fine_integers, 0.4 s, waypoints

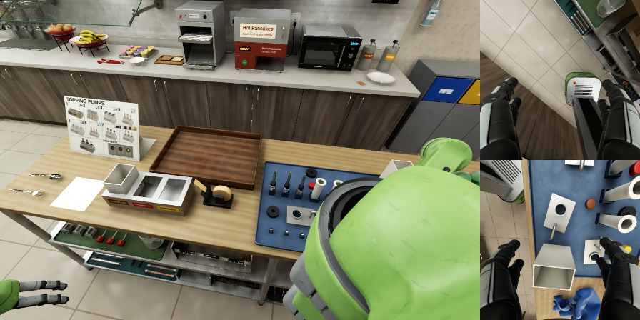R 118 -663 202, 0 1 -100, 76 -65 0, 126, tips 18 -71 147, 18 71 147, -18 71 147, -18 -71 147. L 470 317 189, 0 0 -100, 0 -100 0, 126, tips 18 74 147, 18 -74 147, -18 -74 147, -18 74 147. Base. Head -35 45. Camera 98 -47 804, 58 -41 -71, -57 -82 0
11769,-66285,20227,-28516,-13029,-108,12551,1806,-7074,14679,1842,7078,14691,-1842,7084,14687,-1842,-7144,14687,46981,31704,18915,-31401,14,5,12610,1842,7400,14657,1842,-7408,14654,-1842,-7408,14653,-1842,7408,14653,0,0,0,-6110,7846

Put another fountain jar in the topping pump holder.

2838,-73072,20251,-29538,-10647,17,12545,1807,-7075,14679,1842,7070,14697,-1842,7076,14693,-1842,-7136,14694,46954,31645,18938,-31399,15,-2,12610,1842,7401,14657,1842,-7408,14653,-1842,-7408,14653,-1842,7408,14653,-11,-4,-1,-6110,7846
